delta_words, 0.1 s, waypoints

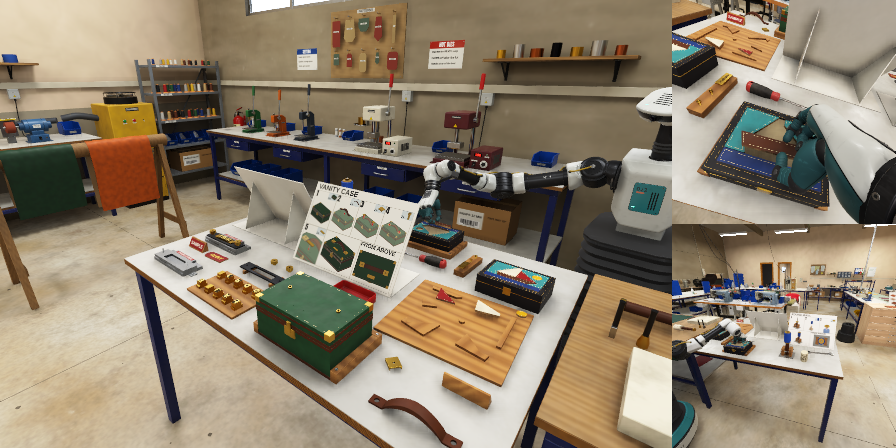R 398 556 1391, 26 92 -28, -71 -1 -71, 8, tips 17 30 107, 18 62 109, 6 45 63, -11 43 56, -22 42 51. Base. Camera 1457, 0 37 93, 100 0 0

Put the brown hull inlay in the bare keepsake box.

R left 1 down 2 away 1 close 8t499507496i501490495m500500500r500500500l501499501 B500500500
